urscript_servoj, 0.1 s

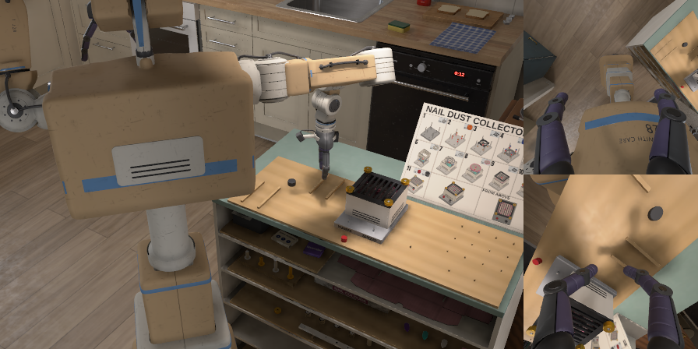R joints 70 83 -100 108 -63 -11 123, 238 -498 125, -1 1 -100, 98 -18 -1, 38, tips 0 -28 146, 0 27 147. L joints 158 2 -108 93 -71 67 -89, 275 71 559, 0 0 -100, 0 -100 0, 126, tips 0 75 146, 0 -74 147. Torso joints 701. Base. Camera -1206 6 1148, 81 -17 -56, -22 -97 -2
servoj([1.2194, 1.4447, -1.7411, 1.8769, -1.0911, -0.1833, 2.1384]) # right
rq_move(178) # right
set_thumb([0.000, -0.028, 0.146]) # right
set_index([0.000, 0.027, 0.147]) # right
servoj([2.7543, 0.0363, -1.8922, 1.6149, -1.2368, 1.1682, -1.5569]) # left
rq_move(0) # left
set_thumb([0.000, 0.075, 0.146]) # left
set_index([0.000, -0.074, 0.147]) # left
set_torso([0.701])
set_base([0.000, 0.000, 0.0000])

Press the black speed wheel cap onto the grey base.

servoj([1.2183, 1.2463, -1.7712, 1.7474, -1.0600, -0.1943, 2.1047]) # right
rq_move(177) # right
set_index([0.000, 0.026, 0.146]) # right
servoj([2.7498, 0.0395, -1.8870, 1.6207, -1.2362, 1.1631, -1.5504]) # left
set_torso([0.702])
set_base([0.000, 0.000, 0.0001])
